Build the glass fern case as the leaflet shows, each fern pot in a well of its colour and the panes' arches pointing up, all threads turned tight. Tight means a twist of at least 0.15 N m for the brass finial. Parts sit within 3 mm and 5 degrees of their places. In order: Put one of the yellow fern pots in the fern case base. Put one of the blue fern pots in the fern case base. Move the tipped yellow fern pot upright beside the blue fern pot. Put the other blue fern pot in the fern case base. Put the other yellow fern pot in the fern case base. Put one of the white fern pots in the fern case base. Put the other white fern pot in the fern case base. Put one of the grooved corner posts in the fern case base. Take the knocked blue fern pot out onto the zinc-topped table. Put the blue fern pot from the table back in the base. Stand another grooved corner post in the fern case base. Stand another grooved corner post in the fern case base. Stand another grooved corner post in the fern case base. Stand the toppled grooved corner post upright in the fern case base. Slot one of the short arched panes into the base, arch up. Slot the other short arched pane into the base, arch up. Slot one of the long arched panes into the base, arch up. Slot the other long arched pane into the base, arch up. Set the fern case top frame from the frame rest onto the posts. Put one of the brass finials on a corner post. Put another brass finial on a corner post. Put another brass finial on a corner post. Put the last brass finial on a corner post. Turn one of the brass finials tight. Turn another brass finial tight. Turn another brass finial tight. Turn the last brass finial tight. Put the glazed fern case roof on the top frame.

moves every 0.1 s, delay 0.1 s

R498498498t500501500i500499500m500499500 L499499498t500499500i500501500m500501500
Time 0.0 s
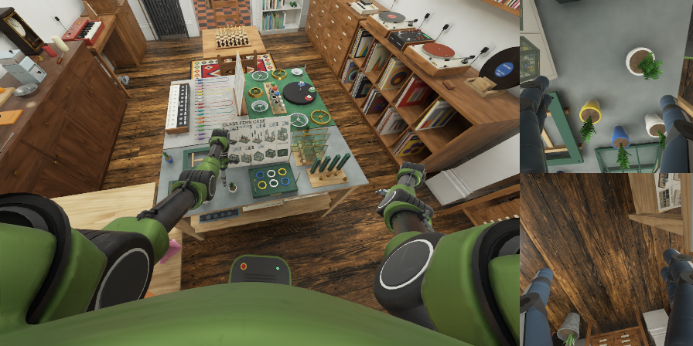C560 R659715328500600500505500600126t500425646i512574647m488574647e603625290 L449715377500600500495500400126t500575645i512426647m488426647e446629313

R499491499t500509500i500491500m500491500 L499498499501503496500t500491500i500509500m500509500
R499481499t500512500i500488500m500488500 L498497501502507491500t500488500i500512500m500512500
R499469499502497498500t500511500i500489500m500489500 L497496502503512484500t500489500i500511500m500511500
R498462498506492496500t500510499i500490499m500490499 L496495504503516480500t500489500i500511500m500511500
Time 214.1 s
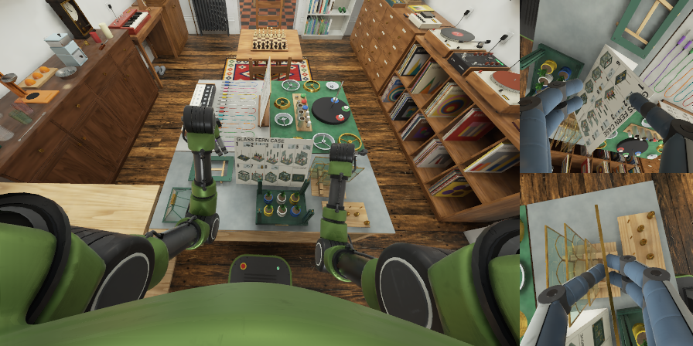C559 R599671356549587495490500401000t500492644i512506647m488507646e556655262 L457638364513598512462494592055t500536645i512464647m488464646e448649284

R499483498e500478499 L499484498e499479496
R499491499 L499492498
hold
hold
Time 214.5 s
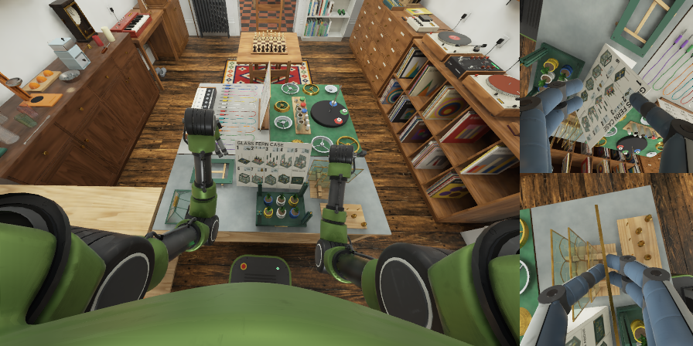C559 R598673356549587495490500401000t500492644i512506647m488507646e556654261 L457640364513598512462494592055t500536645i512464647m488464646e448649283

hold
L500498499
hold
hold
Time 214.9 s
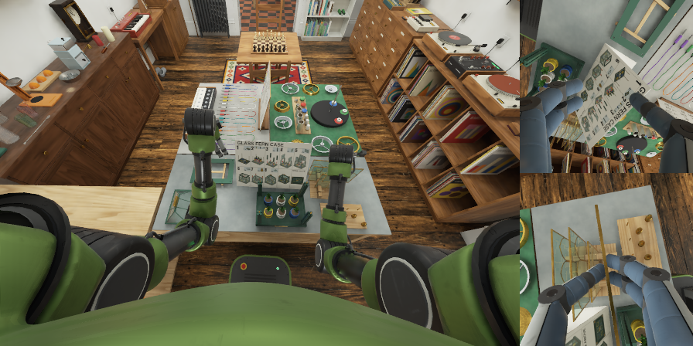C559 R598673356549587495490500401000t500492644i512506647m488507646e556654261 L457640364513598512462494592055t500536645i512464647m488464646e448649282

R497497496500497499500
R493495494500493499500
R488493491500488499500
R484491489499483499500
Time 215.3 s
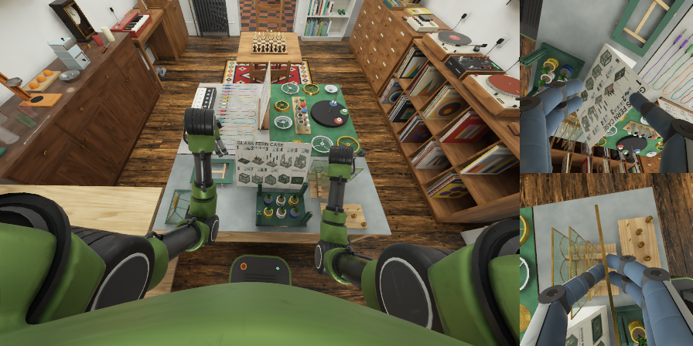C559 R597672355550586497494500400000t500492644i512506647m488507646e556654260 L457640364513598512462494592055t500536645i512464647m488464646e448649283

R480489487499479499500
R478488485499477499500
R478488484499476499500
R478488484498476499500
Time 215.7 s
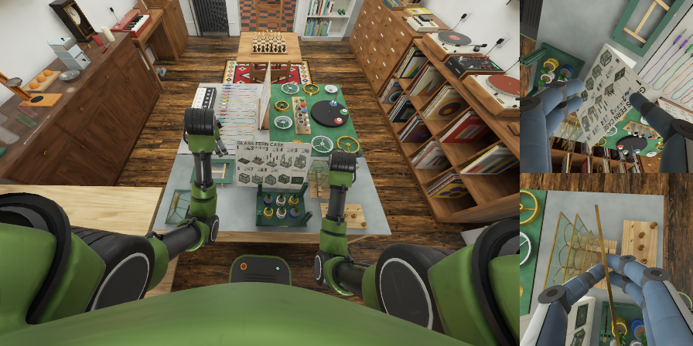C559 R591669352551586508517499402000t500492644i512506647m488507646e555655252 L457639364513598512462494592055t500536645i512464647m488464646e448649283

R478488485498476499500
R478488485498476499500m500483491
R478489485499476499500
R478489484499476499500
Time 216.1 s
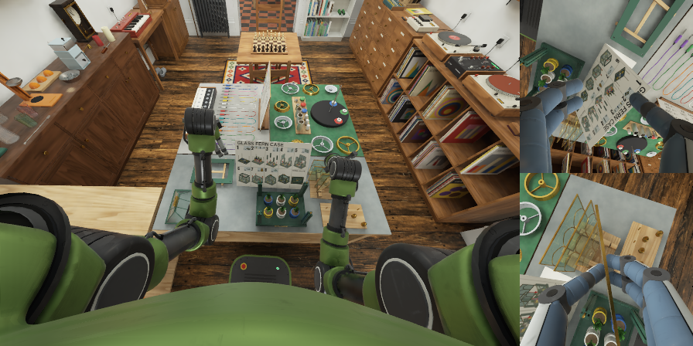C559 R585665348549585519541496409000t500492644i512506647m488507646e554656245 L457640364513598512462494592055t500536645i512464647m488464646e448649283

R478489484499475499500
R478489484498475499500
R478489485498476499500
R478489485498476499500
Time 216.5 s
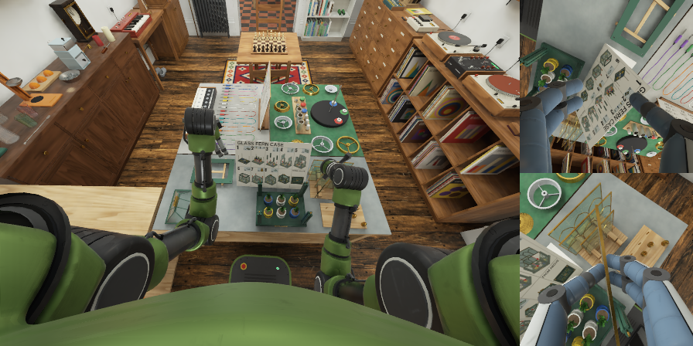C559 R576662343542585532568494427000t500492644i512506647m488507646e553656238 L457639364513598512462494592055t500536645i512464647m488464646e448649283

R478490485498476500500
R478490485498476500500
R479490485499476499500
R479491485499476499500
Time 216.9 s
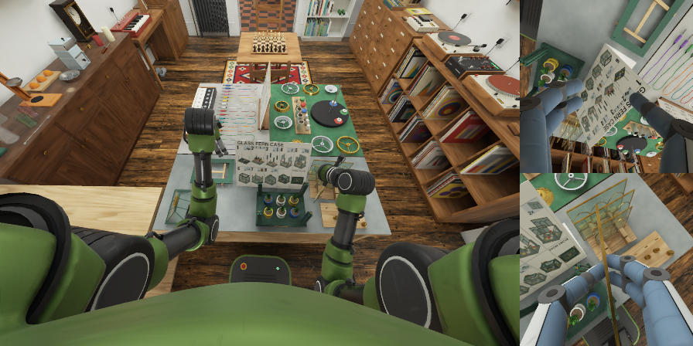C559 R569659338533585541585492448000t500492644i512506647m488507646e552656235 L457640364513598512462494592055t500536645i512464647m488464646e448649283

R479492485499475499500
R479493485498475499500
R480496486498477499500
R481501487498479499500
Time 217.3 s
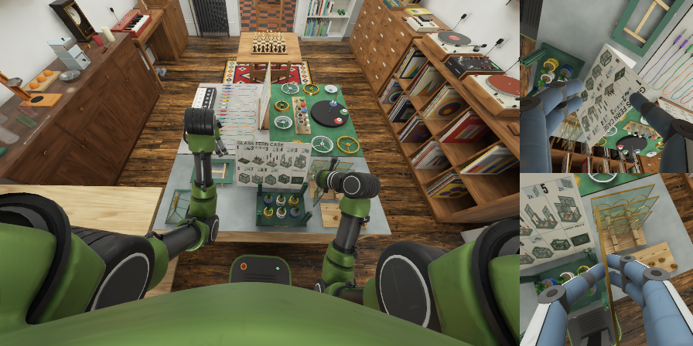C559 R562656334522585547596490474000t500492644i512506647m488507646e551655233 L457639365513598512462494592055t500536645i512464647m488464646e448649283

R486508491499485500500
R492516494499490500500
R496515497
R499510498
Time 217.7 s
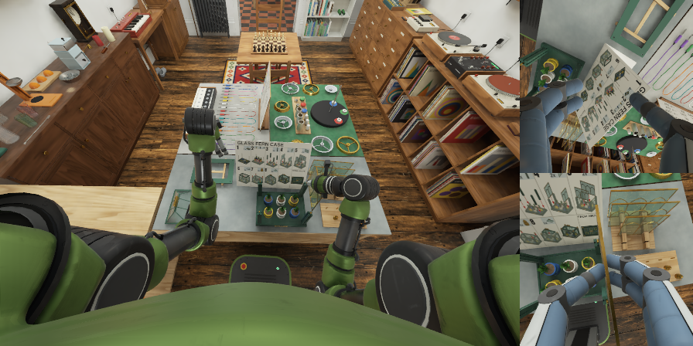C559 R557659331514586549599489491000t500492644i512506647m488507646e551655231 L457640365513598512462494592055t500536645i512464647m488464646e448649283

hold
hold
hold
hold
hold
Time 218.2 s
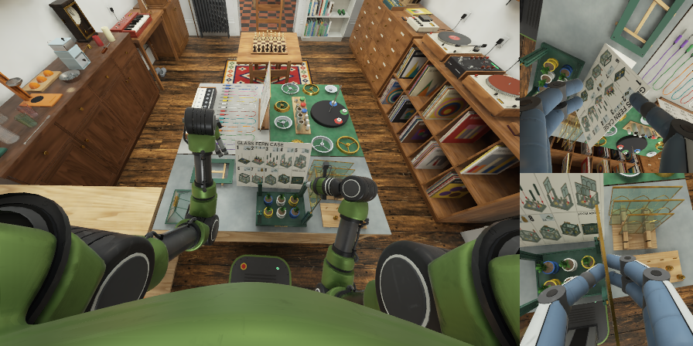C559 R557661331513586549599489492000t500492644i512506647m488507646e550655230 L457639365513598512462494592055t500536645i512464647m488464646e448649283

Rt500518491
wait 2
R500503499501501502500
R500507500502502503500
R500507500
R500505499
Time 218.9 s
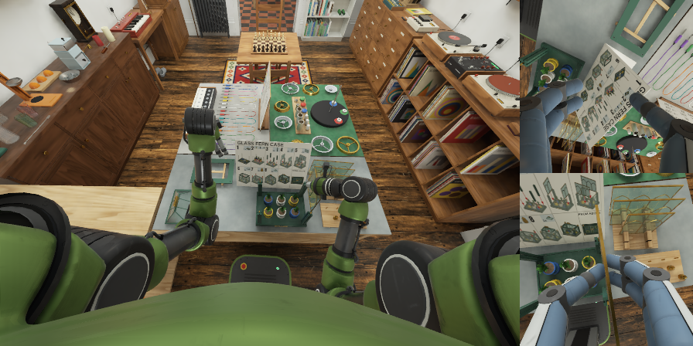C559 R557662331512586550599491491000t500492644i512506647m488507646e550655229 L457640365513598512462494592055t500536645i512464647m488464646e448649283

R500503499
R500503499
R500504499
R500505499
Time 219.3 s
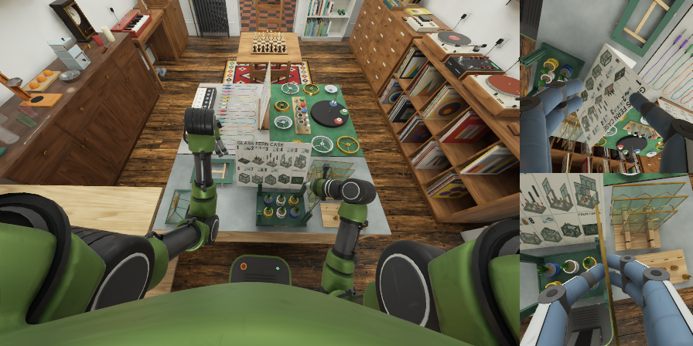C559 R557664332512586550599492490000t500492644i512506647m488507646e550655227 L457639365513598512462494592055t500536645i512464647m488464646e448649283

hold
hold
R499500498
hold
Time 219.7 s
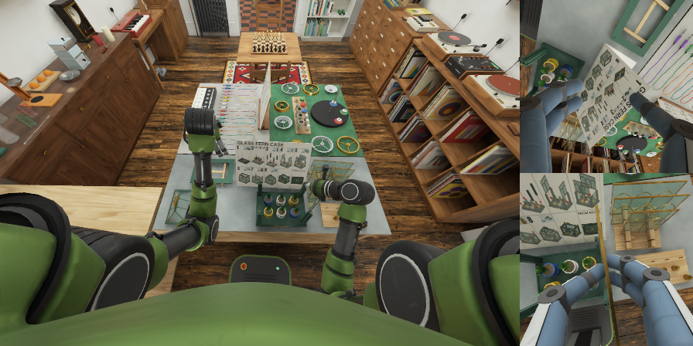C559 R557666332512586550599492490000t500492644i512506647m488507646e549655227 L457639365513598512462494592055t500536645i512464647m488464646e448649283

hold
R500499499
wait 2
R500507499m500482490
R500516499
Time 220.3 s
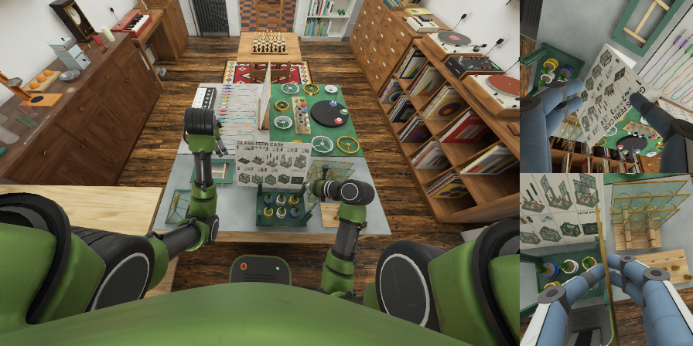C559 R557666332512586550599492490000t500492644i512506647m488507646e549655226 L457639365513598512462494592055t500536645i512464647m488464646e448649283

R500529498
R499539498
R499547498
R499551498
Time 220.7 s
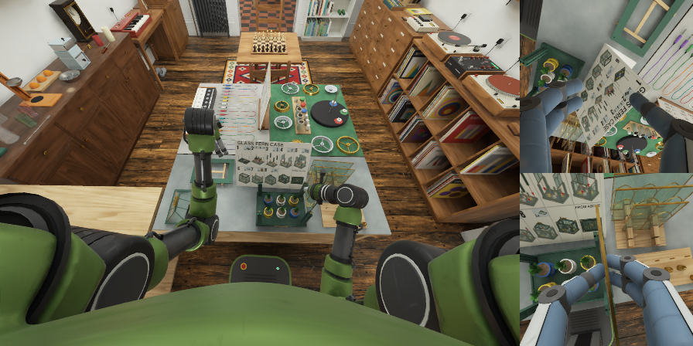C559 R557676332512586550599492490000t500492644i512506647m488506646e548654223 L457639365513598512462494592055t500536645i512464647m488464646e448649283

R500553498
R500552498
R500547498
R500539499
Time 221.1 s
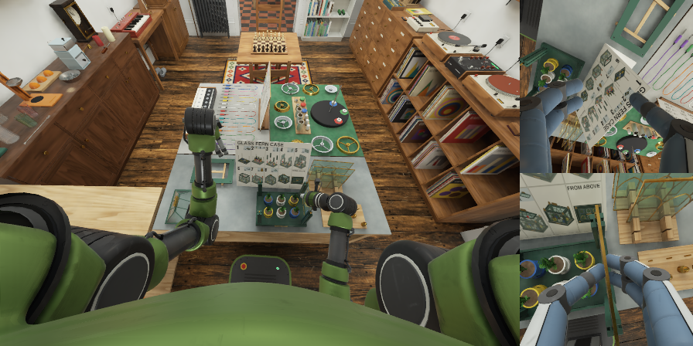C559 R557694332512586550599492490000t500492645i512506647m488506646e547653219 L457639365513598512462494592055t500536645i512464647m488464646e448649283

R500529499
R500520499
R500511498
hold
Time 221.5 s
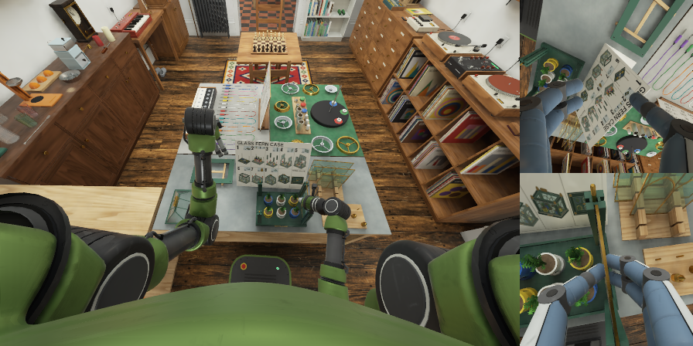C559 R557703332512586550599492490000t500492644i512506647m488506646e547653218 L457639365513598512462494592055t500536645i512464647m488464646e448649283

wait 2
R500502499t500513494i500486494m500487493
Rt500505498i500495498m500495498
Rt500499500i500501500m500501500
Rt500498500i500502500m500502500
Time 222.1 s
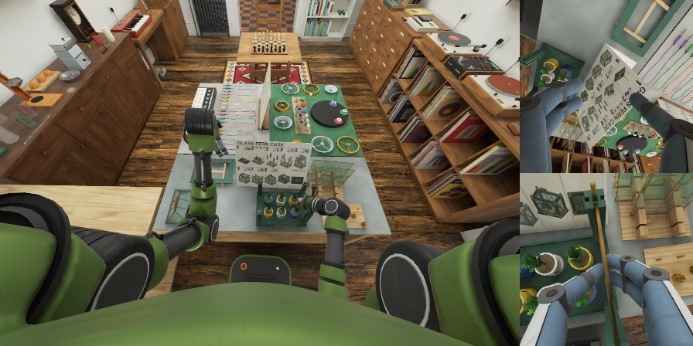C559 R557704332512585551599492490000t500492645i512507647m488507646e547653218 L457640365513598512462494592055t500536645i512464647m488464646e448649283

Rt500497500i500503500m500503500
R500499499t500496500i500504500m500504500
R500491499t500494500i500507499m500506500
R501482500i500506500
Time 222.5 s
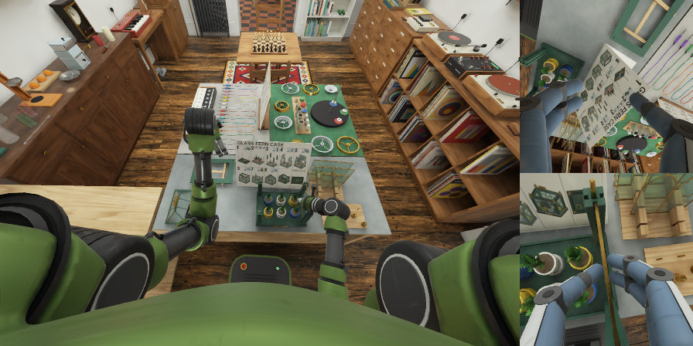C559 R557704332512586550599492490006t500488645i512510647m488511646e547653218 L457640365513598512462494592055t500536645i512464647m488464646e448649283

R505471503499505502500t500497501i500504500m500503501
R511465509497512504500
R522467518495524508500
R531473526493533511500
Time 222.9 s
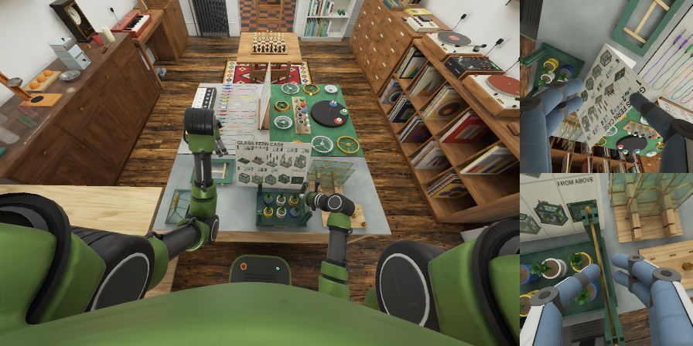C559 R559695334513587548598495483014t500484646i512515647m488515647e548653220 L457639365513598512462494592055t500536645i512464647m488464646e448649283

R538481532493540513500
R540486534492542514500
R541490534492543514500
R541492533492543514500
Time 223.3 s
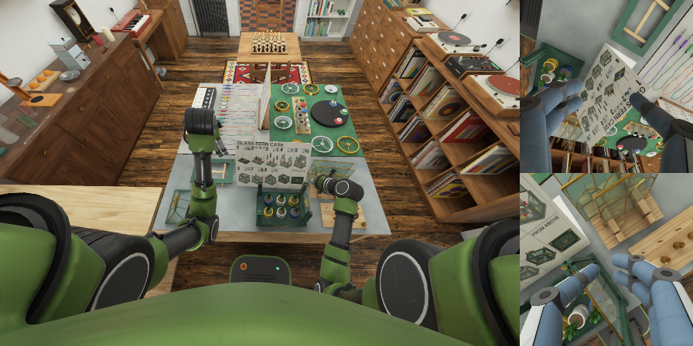C559 R572689344518593532581505442014t500484646i512515647m488515647e550655232 L457640365513598512462494592055t500536645i512464647m488464646e448649283

R541494533492543514500
R541495533492543513500
R541497533492543513500
R541500533492543513500
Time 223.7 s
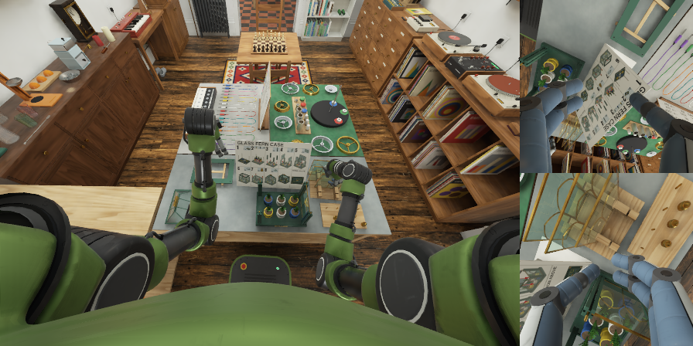C559 R585688355514598514543507410014t500484646i512515647m488515647e556656249 L457639364513598512462494592055t500536645i512464647m488464646e448649283

R540504531493541513500
R536508528494537512500
R526515519496526508500
R515519510497515504500
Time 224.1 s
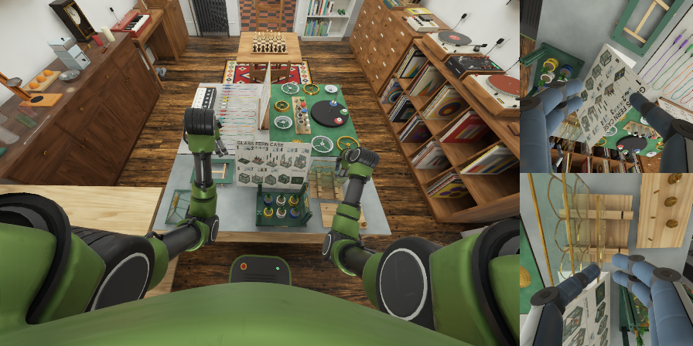C559 R598689365502600502497502400014t500484646i512515647m488515647e563652266 L457639364513598512462494592055t500536645i512464647m488464646e448649283

R505516503499506501500
hold
hold
hold
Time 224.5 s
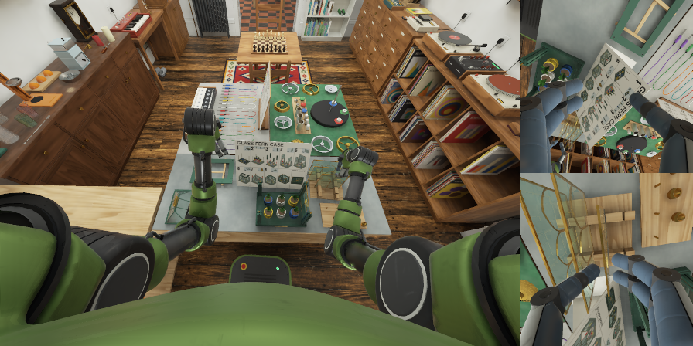C559 R601694367500600500489500401014t500484646i512515647m488515647e565651270 L457639364513598512462494592055t500536645i512464647m488464646e448649283

hold
hold
R499506500
R499514501
R499522501500499500500
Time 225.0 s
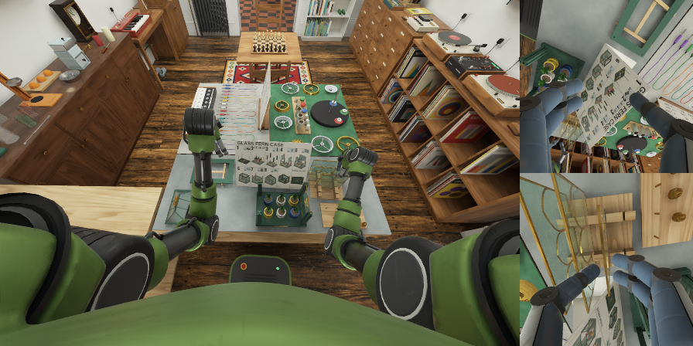C559 R601694367500600500489500401014t500484646i512515647m488515647e565651270 L457639364513598512462494592055t500536645i512464647m488464646e448649283

R499524501
R499523500
R499519499
R500512499
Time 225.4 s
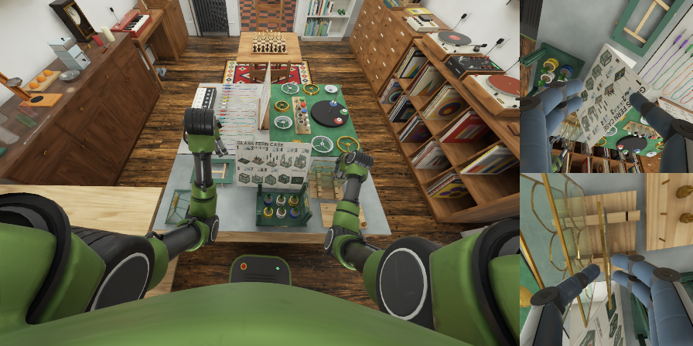C559 R600702367500600500490500401014t500484646i512515647m488515647e565651270 L457639364513598512462494592055t500536645i512464647m488464646e448649283

hold
hold
R499499498
hold
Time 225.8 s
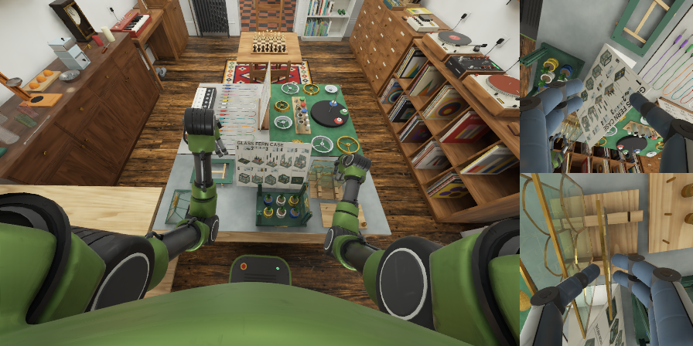C559 R601706367500600500490500401014t500484646i512515647m488515647e565651270 L457639364513598512462494592055t500536645i512464647m488464646e448649283

hold
Rt500506500i500495500m500494500
hold
Rt500506500i500495500m500494500
Rt500506500i500495500m500494500
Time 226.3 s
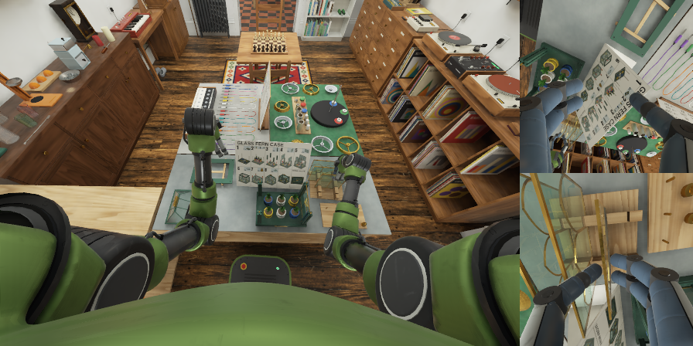C559 R600706367500600500490500401010t500486646i512513647m488513647e565651270 L457639364513598512462494592055t500536645i512464647m488464646e448649283

Rt500506500i500495500m500494500
Rt500501500i500495500m500499500
Rt500506497i500497498m500495497
Rt500514492i500491495m500489494
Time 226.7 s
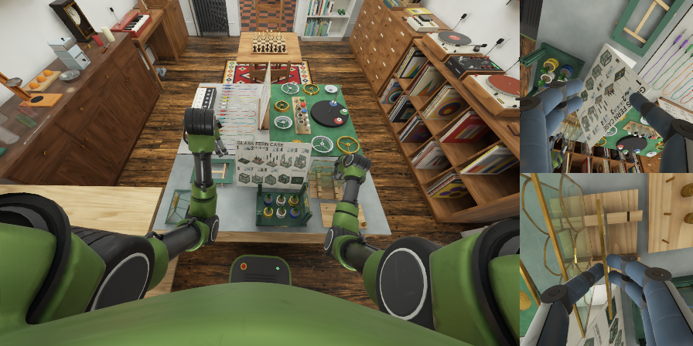C559 R600706367500600500490500401000t500491647i512508647m488508648e565651270 L457639364513598512462494592055t500536645i512464647m488464646e448649283

Rt500522487i500486492m500483491
Rt500522487i500484492m500482491
Rt500520488
hold
Rt500520489
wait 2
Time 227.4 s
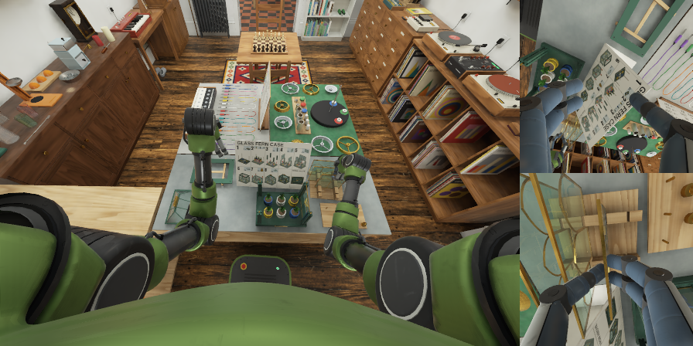C559 R600706367500600500490500401000t500493645i512507646m488507647e565651269 L457639364513598512462494592055t500536645i512464647m488464646e448649283

hold
hold
R499498500
hold
hold
R500498499
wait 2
R499489499
R499479499
R499464499
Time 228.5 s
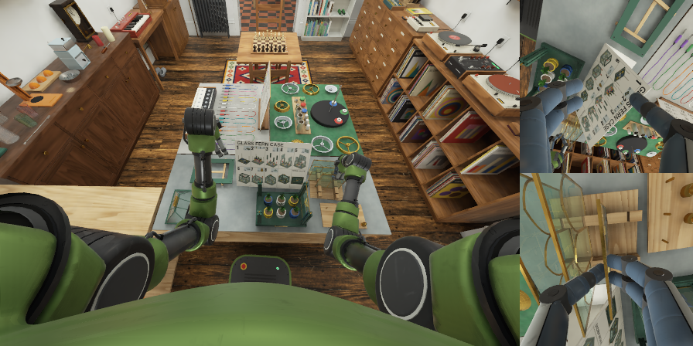C559 R600704367500600500490500401000t500493645i512507646m488507647e565651270 L457639364513598512462494592055t500536645i512464647m488464646e448649283

R498452498500499500500
R495440494500497500500
R490434489500495500500
R483434482499491500500
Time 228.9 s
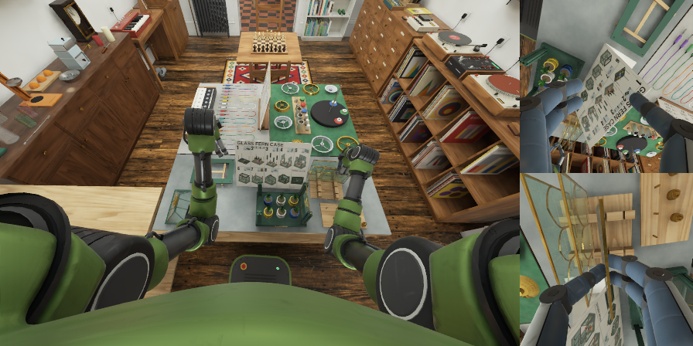C559 R600692367500600500491500400000t500493645i512507646m488507647e565651270 L457639364513598512462494592055t500536645i512464647m488464646e448649283

R475437477499488500500
R467443472498483499500
R461448468498480499500
R456455466498477499500
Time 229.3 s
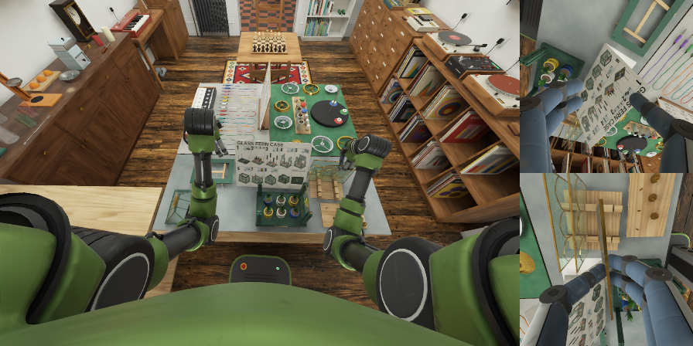C559 R592668359501600500506500400000t500493645i512507646m488507647e564651270 L457639364513598512462494592055t500536645i512464647m488464646e448649283

R452462466498476499500
R450468468498475499500
R448473470497475499500
R447478472497475499500
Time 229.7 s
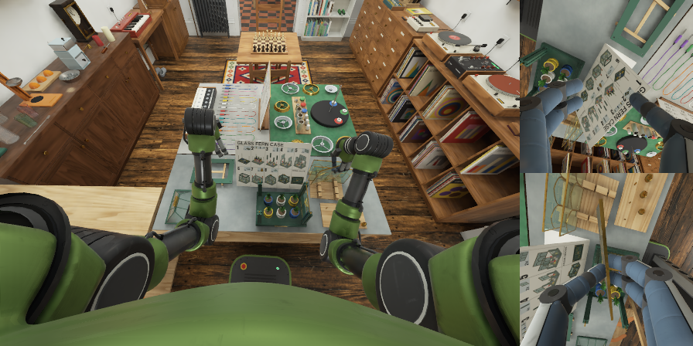C559 R578657350503600499529498404000t500493645i512507646m488507647e561652267 L457639364513598512462494592055t500536645i512464647m488464646e448649283

R447481474497475499500
R446484476498475500500
R446486479498475500500
R443488483499475500500
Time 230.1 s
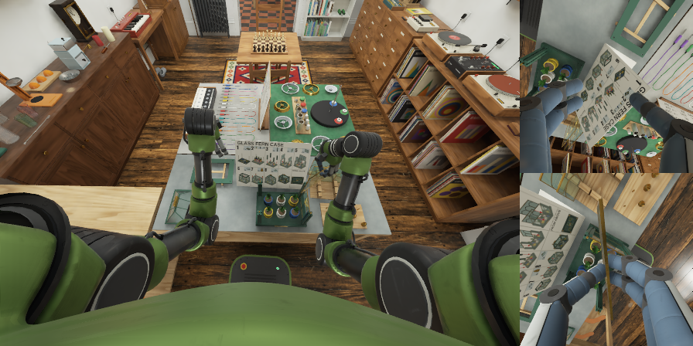C559 R559650340506600498558495418000t500493645i512507646m488507647e557653265 L457639364513598512462494592055t500536645i512464647m488464646e448649283

R441490487500475500500
R438491491501475501500
R435492494502475501500t500519490i500483492m500481491
R434494495502475501500
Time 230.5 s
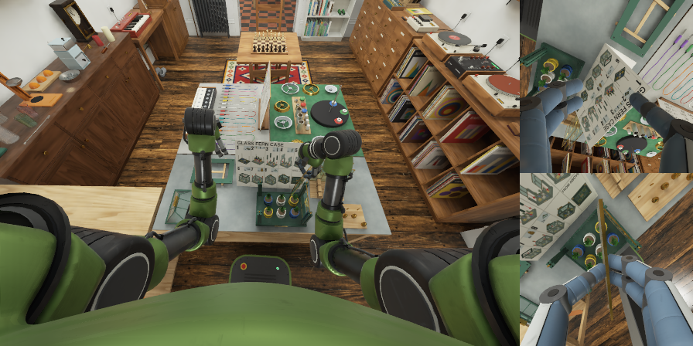C559 R542647337507600500576495435000t500493645i512507646m488507647e553653266 L457639364513598512462494592055t500536645i512464647m488464646e448649283

R434497496501475501500
R434500496500475501500
R436503496499475500500
R438507497498475499500
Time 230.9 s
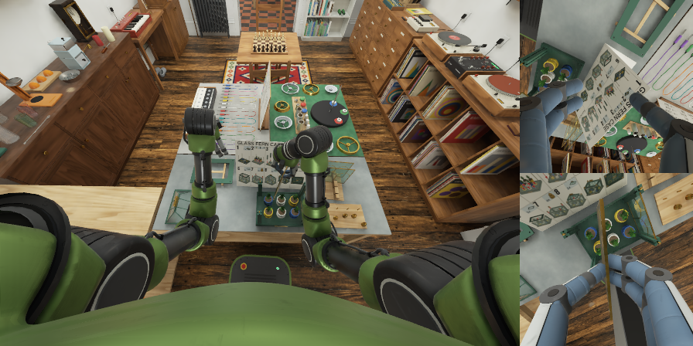C559 R521646336506600503591495459000t500493645i512507646m488507647e547652269 L457639364513598512462494592055t500536645i512464647m488464646e448649283

R443512497497476498500
R453520496496478497500
R466527495496482496500
R481529495497488496500
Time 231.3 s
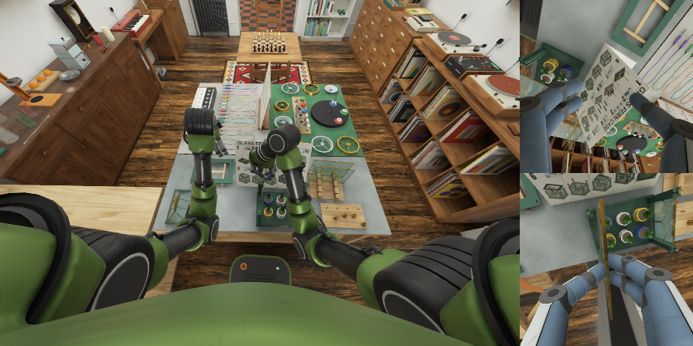C559 R502649335508600502599492486000t500493645i512507646m488507647e540650272 L457640364513598512462494592055t500536645i512464647m488464646e448649283

R493527495498494498500
R499518496
hold
hold
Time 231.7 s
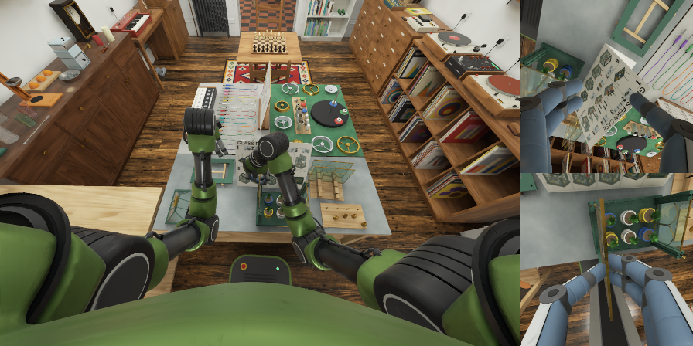C559 R497659334512599500599488497000t500493645i512507646m488507647e539650270 L457640364513598512462494592055t500536645i512464647m488464646e448649283

hold
hold
hold
hold
hold
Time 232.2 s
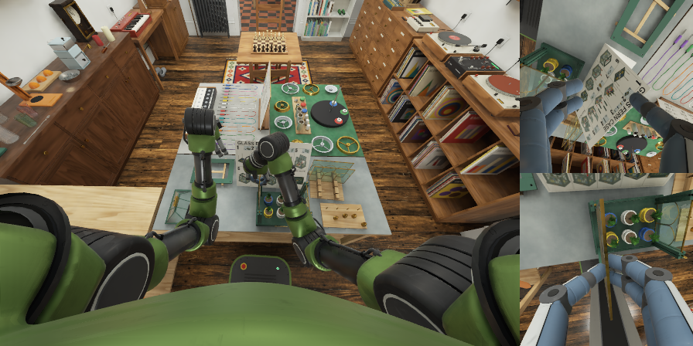C559 R497659334512599500599488497000t500493645i512507646m488507647e540651269 L457639364513598512462494592055t500536645i512464647m488464646e448649283

hold
hold
R501499499
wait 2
R502503498500498501500
R503506497500496501500
R503507497
R502505498500498501500
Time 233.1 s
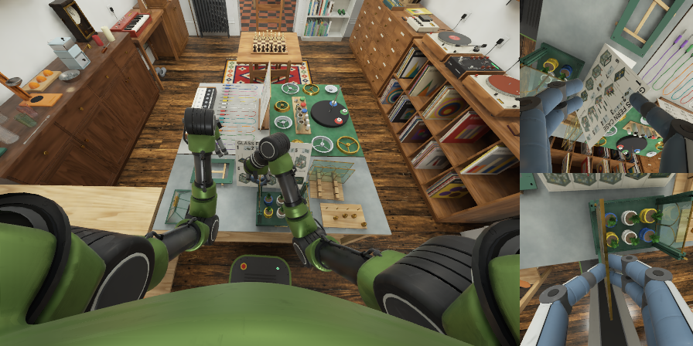C559 R497660334511599500599489499000t500493645i512507646m488507647e540651269 L457640364513598512462494592055t500536645i512464647m488464646e448649283

R501503499
R501503499
R501504499
R500505498t500518491i500483491m500481490
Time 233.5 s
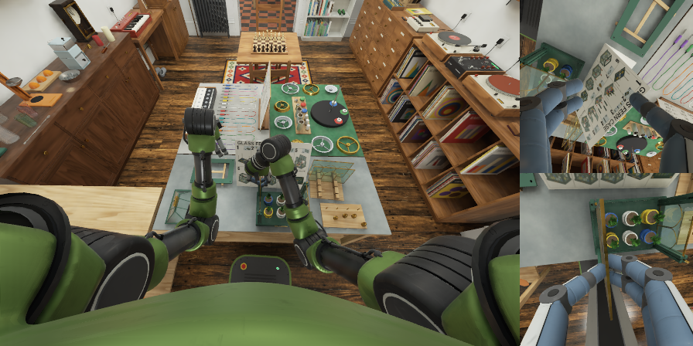C559 R498662334510599500599490500000t500493645i512507646m488507647e541651268 L457639364513598512462494592055t500536645i512464647m488464646e448649283

R500504498
hold
hold
hold
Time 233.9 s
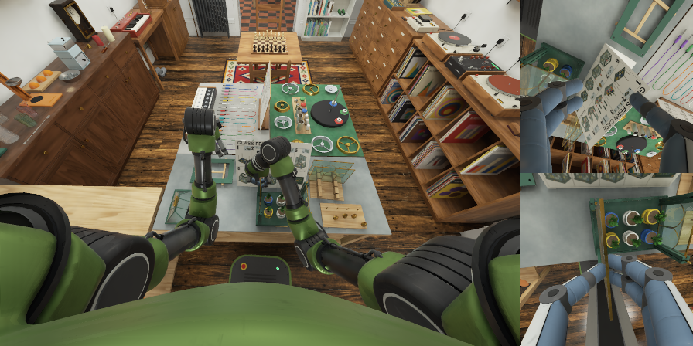C559 R498664333510599500599490500000t500493645i512507646m488507647e541652267 L457640364513598512462494592055t500536645i512464647m488464646e448649283

hold
R501507499
R501516499
R501529499
R501539498
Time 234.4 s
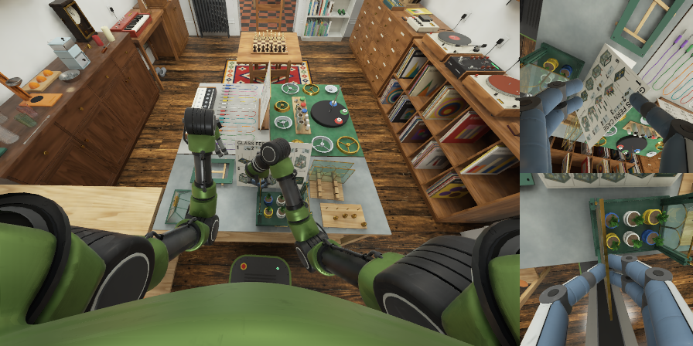C559 R498667333510599500599490500000t500493645i512507646m488507647e542652266 L457640364513598512462494592055t500536645i512464647m488464646e448649283

R500547498
R500551498
R500553499
R501552499500499500500
